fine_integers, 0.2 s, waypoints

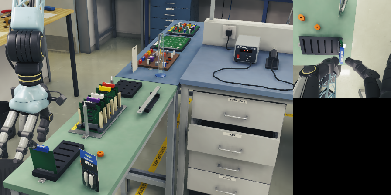R 268 -550 887, -5 -6 -100, -65 -76 8, 16, tips 0 -21 176, 30 122 159, 0 18 178, -30 125 157. Camera 258 -1472 1470, 32 83 -46, 93 -36 0
26839,-54955,88740,28780,-10625,-409,1563,0,-2067,17573,3034,12244,15905,0,1826,17843,-3034,12502,15658

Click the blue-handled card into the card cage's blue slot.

27308,-55166,87580,28748,-10737,-373,1578,0,-2088,17597,3034,12503,15656,0,1725,17767,-3034,12492,15644
